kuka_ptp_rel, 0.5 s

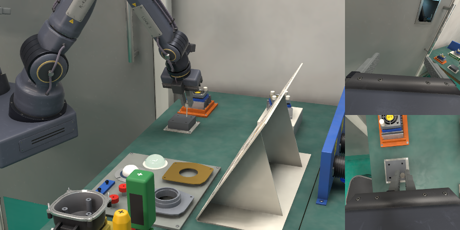R joints 22 23 -18 114 37 22 87, 426 -392 893, 41 15 -90, 34 -94 0, 12. L joints 45 -34 -36 150 60 71 49, 252 287 1118, 94 -28 -19, -27 -96 9, 110. Torso joints 530. Base. Camera -812 -1452 1532, 68 62 -39, 66 -75 -2

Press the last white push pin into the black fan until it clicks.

R: PTP_REL {A1 -15.99, A2 6.94, A3 -6.80, A4 -12.19, A5 -6.81, A6 4.75, A7 19.58}
R: GRIP(0.0)
